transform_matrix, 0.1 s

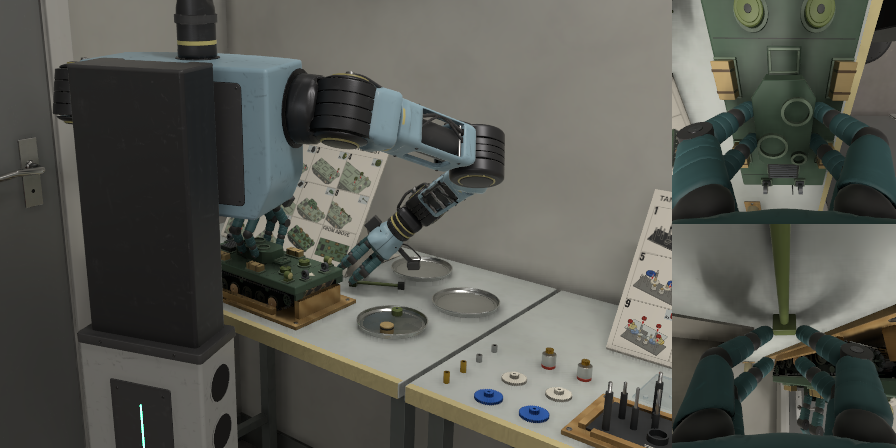R 470 -101 815, -9 71 -69, -99 -13 0, 21, tips 18 -18 131, 19 19 131, -19 19 131, -19 -19 131. L 360 54 885, 1 1 -100, -94 35 0, 50, tips 19 33 130, 19 -34 131, -19 -34 131, -19 33 131. Base. Camera -1106 -678 1449, 89 34 -30, 36 -93 0
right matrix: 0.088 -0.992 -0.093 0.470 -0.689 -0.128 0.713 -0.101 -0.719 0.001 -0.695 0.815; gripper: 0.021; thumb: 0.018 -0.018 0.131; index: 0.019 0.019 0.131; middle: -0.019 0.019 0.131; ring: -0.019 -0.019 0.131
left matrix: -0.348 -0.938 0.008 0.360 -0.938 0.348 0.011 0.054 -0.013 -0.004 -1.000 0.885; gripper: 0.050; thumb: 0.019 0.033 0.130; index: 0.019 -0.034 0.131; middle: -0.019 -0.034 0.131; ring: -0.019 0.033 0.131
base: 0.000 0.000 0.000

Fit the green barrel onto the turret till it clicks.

right matrix: 0.082 -0.993 -0.088 0.471 -0.689 -0.120 0.714 -0.101 -0.720 0.002 -0.694 0.811; gripper: 0.004; thumb: 0.018 -0.016 0.131; index: 0.019 0.014 0.131; middle: -0.019 0.014 0.131; ring: -0.019 -0.014 0.131
left matrix: -0.348 -0.937 0.006 0.360 -0.937 0.348 0.013 0.053 -0.014 -0.001 -1.000 0.884; gripper: 0.054; thumb: 0.019 0.036 0.130; index: 0.019 -0.037 0.131; middle: -0.019 -0.037 0.131; ring: -0.019 0.036 0.131
